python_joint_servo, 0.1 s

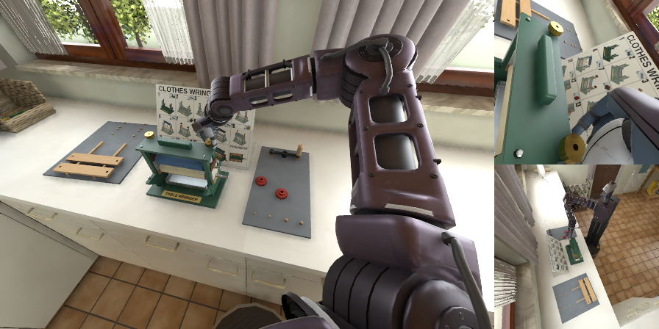R joints 120 42 -125 103 79 -46 54, 560 -137 209, -1 0 -100, 97 24 -1, 19, tips 13 17 104, 12 61 105, 6 37 62, -8 33 55, -18 33 49. Torso joints 772. Base. Head -28 46. Camera 122 -39 560, 61 -32 -72, -47 -88 0
arm.servo_j([2.096, 0.728, -2.182, 1.798, 1.377, -0.810, 0.941])
arm.gripper.move(0.019)
arm.move_thumb(0.013, 0.017, 0.104)
arm.move_index(0.012, 0.061, 0.105)
arm.move_middle(0.006, 0.037, 0.062)
arm.move_ring(-0.008, 0.033, 0.055)
arm.move_little(-0.018, 0.033, 0.049)
torso.move(0.772)
base.move(0.000, 0.000, 0.000)
head.move(-0.487, 0.803)

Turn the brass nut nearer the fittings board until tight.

arm.servo_j([1.971, 0.802, -2.032, 1.664, 1.757, -0.747, 0.130])
arm.move_ring(-0.009, 0.033, 0.055)
